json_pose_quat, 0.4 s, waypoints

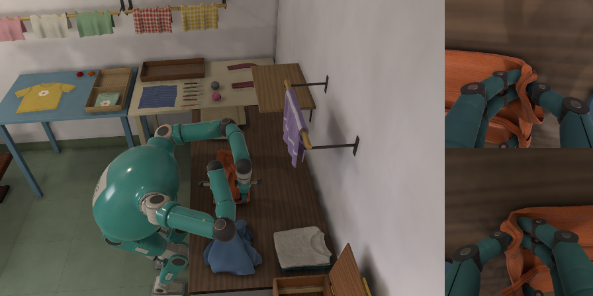R 357 -82 816, 0 10 -99, 4 99 10, 0, tips 0 -12 146, 12 5 147, -12 5 146. L 480 -82 816, 0 9 -100, -3 -100 -9, 0, tips 0 13 145, 12 -3 146, -12 -3 146. Base. Camera 397 -1225 2170, 0 74 -67, 100 -4 -5
{"right": {"position": [0.357, -0.082, 0.816], "rotation": [0.002, -0.019, -0.999, -0.050], "gripper": 0.000, "thumb": [0.000, -0.012, 0.146], "index": [0.012, 0.005, 0.147], "middle": [-0.012, 0.005, 0.146]}, "left": {"position": [0.480, -0.082, 0.816], "rotation": [0.047, -0.999, 0.015, -0.001], "gripper": 0.000, "thumb": [0.000, 0.013, 0.145], "index": [0.012, -0.003, 0.146], "middle": [-0.012, -0.003, 0.146]}, "base": [0.000, 0.000, 0.000]}

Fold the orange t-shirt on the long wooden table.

{"right": {"position": [0.358, -0.068, 0.847], "rotation": [0.001, -0.020, -0.999, -0.041], "thumb": [0.000, 0.004, 0.139], "index": [0.012, -0.007, 0.141], "middle": [-0.012, -0.007, 0.141]}, "left": {"position": [0.482, -0.069, 0.848], "rotation": [0.038, -0.999, 0.016, 0.000], "thumb": [0.000, 0.000, 0.139], "index": [0.012, 0.008, 0.141], "middle": [-0.012, 0.007, 0.141]}}
